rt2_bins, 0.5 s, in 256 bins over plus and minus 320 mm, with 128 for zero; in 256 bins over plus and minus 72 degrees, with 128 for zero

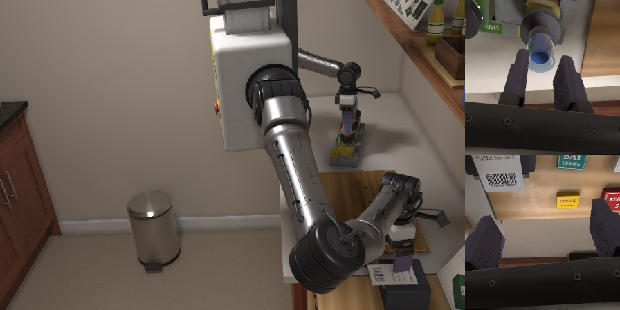R 280 -350 1067, 0 0 -100, 0 -100 0, 94. L 399 436 1039, 0 0 -100, -40 -92 0, 29. Base. Camera -105 -1217 1861, 3 87 -49, 99 -8 -8

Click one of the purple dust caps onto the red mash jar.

0 128 128 128 128 128 128 0 99 102 125 126 119 136 105 128 128 128
